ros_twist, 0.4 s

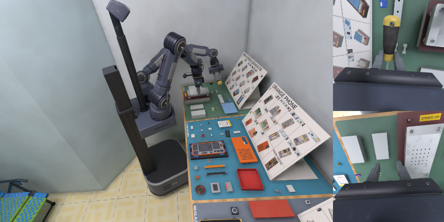R 386 -123 127, 1 1 -100, 41 91 1, 44. L 624 -38 109, 5 -24 -97, -90 42 -15, 25. Base. Camera -142 -1081 766, 21 79 -57, 91 -37 -19

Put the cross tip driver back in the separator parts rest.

right_twist: {linear: {x: -0.004, y: 0.001, z: -0.010}, angular: {x: -0.01, y: 0.00, z: 0.00}}
right_gripper: {position: 0.044}
left_twist: {linear: {x: 0.079, y: 0.028, z: -0.170}, angular: {x: 0.33, y: -0.17, z: -0.03}}
left_gripper: {position: 0.000}
cmd_vel: {linear: {x: 0.000, y: 0.000}, angular: {z: 0.000}}
